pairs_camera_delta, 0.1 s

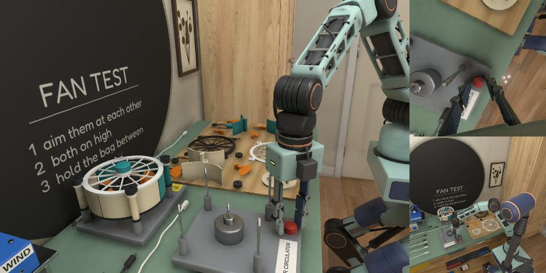R 186 184 587, 6 93 37, 95 -17 28, 41. Base. Camera 442, -6 -93 -36

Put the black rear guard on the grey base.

position x=+1 y=-4 z=-1 rotation rx=+0.0 ry=+0.0 rz=-0.1 | base forward=+0 left=+0 turn_left=+0.0
